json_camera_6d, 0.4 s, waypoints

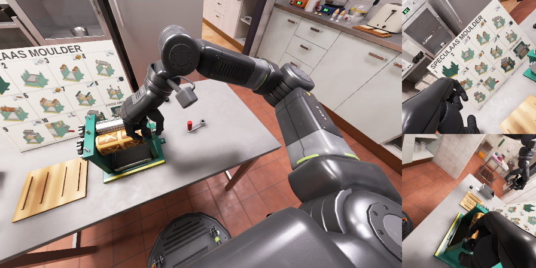R -145 1 370, -6 59 80, -92 28 -28, 20, tips 15 22 124, 15 71 125, 6 44 74, -10 41 66, -22 40 59. L -539 -8 278, -6 59 80, 22 79 -57, 17, tips 17 -24 106, 17 -69 107, 6 -44 74, -10 -40 66, -21 -40 59. Base. Camera 1265, 6 -60 -80
{"right": {"position": [-0.145, 0.001, 0.370], "rotation": [0.392, 0.757, -0.523, -0.918, 0.282, -0.280], "gripper": 0.020, "thumb": [0.015, 0.022, 0.124], "index": [0.015, 0.071, 0.125], "middle": [0.006, 0.044, 0.074], "ring": [-0.010, 0.041, 0.066], "little": [-0.022, 0.040, 0.059]}, "left": {"position": [-0.539, -0.008, 0.278], "rotation": [0.973, -0.143, 0.181, 0.223, 0.791, -0.569], "gripper": 0.017, "thumb": [0.017, -0.024, 0.106], "index": [0.017, -0.069, 0.107], "middle": [0.006, -0.044, 0.074], "ring": [-0.010, -0.040, 0.066], "little": [-0.021, -0.040, 0.059]}, "base": [0.000, 0.000, 0.000]}

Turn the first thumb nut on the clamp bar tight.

{"right": {"position": [-0.171, -0.016, 0.383], "rotation": [0.390, 0.752, -0.531, -0.919, 0.280, -0.279], "gripper": 0.018, "thumb": [0.016, 0.023, 0.125], "index": [0.014, 0.070, 0.125], "middle": [0.006, 0.044, 0.074], "ring": [-0.010, 0.041, 0.066], "little": [-0.022, 0.040, 0.059]}, "left": {"position": [-0.540, -0.009, 0.280], "rotation": [0.975, -0.131, 0.178, 0.211, 0.791, -0.575], "gripper": 0.018, "thumb": [0.017, -0.024, 0.106], "index": [0.017, -0.069, 0.107], "middle": [0.006, -0.044, 0.074], "ring": [-0.010, -0.040, 0.066], "little": [-0.022, -0.039, 0.058]}, "base": [0.000, 0.000, 0.000]}
